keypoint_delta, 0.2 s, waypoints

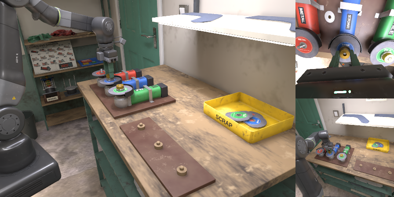R -207 346 1064, -2 100 2, 62 3 -79, 30. Base. Camera 474, -3 42 91, 100 7 0

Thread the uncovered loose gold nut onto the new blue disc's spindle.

R497503502511502489499499504
